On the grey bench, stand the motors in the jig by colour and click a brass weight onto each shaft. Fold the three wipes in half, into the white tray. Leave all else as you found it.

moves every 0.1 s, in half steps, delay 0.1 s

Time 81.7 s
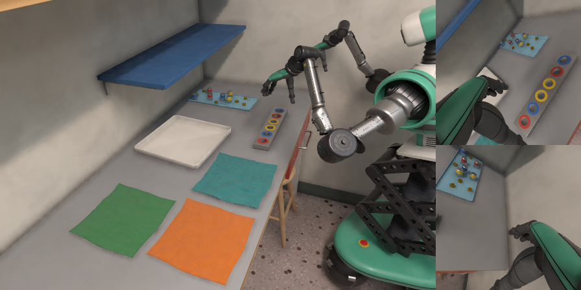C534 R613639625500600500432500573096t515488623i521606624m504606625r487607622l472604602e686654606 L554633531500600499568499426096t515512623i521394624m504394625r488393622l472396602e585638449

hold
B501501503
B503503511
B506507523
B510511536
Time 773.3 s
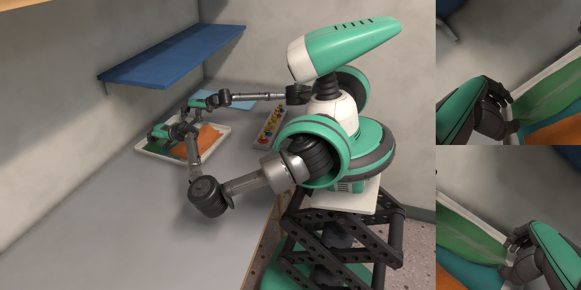C534 R455673565455589512418454535031t515524624i521570625m504570625r487571622l472572609e580651572 L431674519465589530575546453031t515476625i521430625m504430625r488430621l472428609e487649409

R510484495i500502500 L512484495t500502500i500498500
R510480493t500496500i500503500m500503500r500503500l500503500 L510480495498500498500t500503500i500496500m500496500r500496500l500497500
R510476493 L512476493
R512472493500500498500t500496500i500504500m500504500r500504500l500504500 L512474493t500504500i500496500m500496500r500496500l500496500
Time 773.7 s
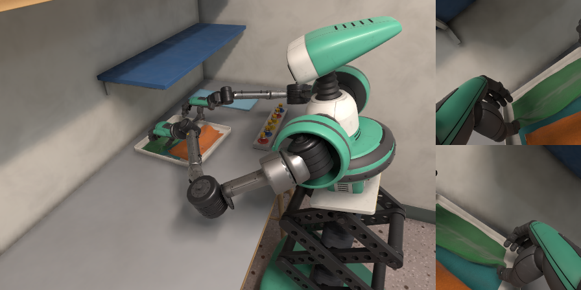C534 R457669563455589511418454535038t515520624i521573626m504573625r487574622l472576609e582650573 L433671518465589529575545452037t515479625i521427625m504426625r488426621l472424610e486648408

R514470495e505482510 L512472493500500498500t500504500i500497500
R514470493498498498500t500496500i500505500m500504500r500504500l500505500 L514470493t500505500i500496500m500496500r500496500l500496500
R514472493498498498500i500503500r500503500 L514470493i500497500l500497500
R510476493t501497500i500503500m500503500r500503500 L512476493498500498500t500503500i500497500m500497500r500497500l500497500
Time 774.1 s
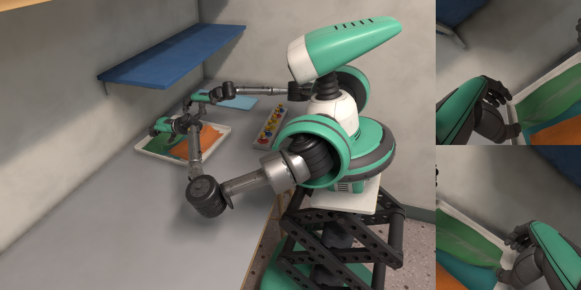C534 R460663562456589510418455535046t514516624i521578626m504578625r487578622l472581609e583647575 L436665516466589529576544452046t515484625i521422625m504422625r488422621l472420610e486646407

R508482495500500498500 L508484495
L504490498
R502496498t500499500
hold
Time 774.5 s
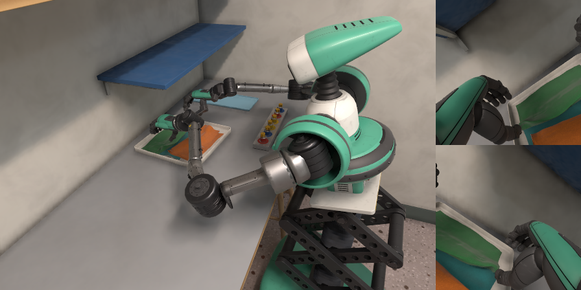C534 R461661562457590510417456535049t515515624i521579626m504579625r487580622l472581609e583647575 L437663516467590529576543452049t515485625i521421625m504421625r488420621l472418610e485646407

hold
R494502504 L494502500
R491506509 L486506503
R483512515 L476512506
R477516520500502500500 L470516508
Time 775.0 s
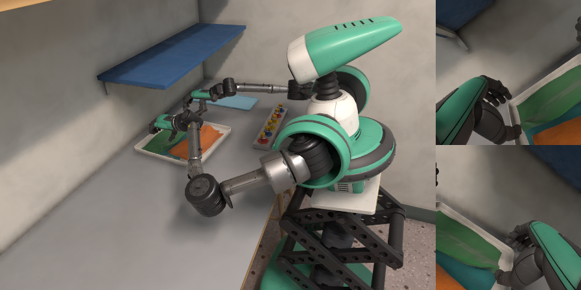C534 R460662563457590510417456535050t515514624i521579626m504580625r487580622l472581609e582647575 L435664516467590529576543452050t515485625i521421625m504421625r488420621l472418610e485646407

R473518522 L466518508e499498510
R473520522 L466518508502498500500e499498512
R477520520 L468518506
R481518515 L476520506
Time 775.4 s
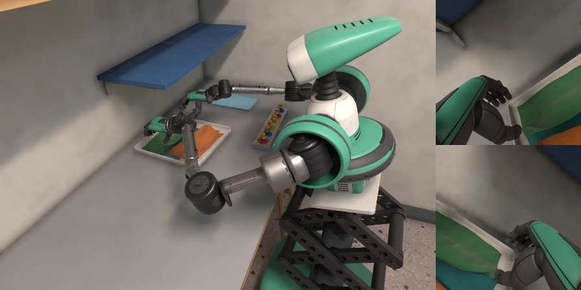C534 R454666567457590510417457535050t515514624i521579626m504580625r487580622l472581609e578648573 L428667518467590529577543453050t515485625i521421625m504421625r488420621l472418610e485646410

R487516511 L482518505
R490516507 L488516505
R494516504 L492516505
R494516502 L494516502
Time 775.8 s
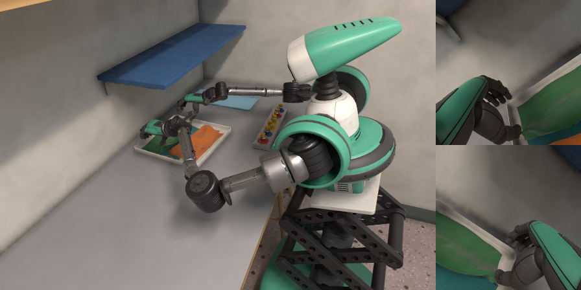C534 R451670569457590510417457535050t515514624i521579626m504580625r487580622l472581609e577649572 L425671519467590529577543453050t515485625i521421625m504421625r488420621l472418610e486647412

R494514502 L494512502
R494512502 L494512502
R494510504 L494512504
R496510504 L494512504
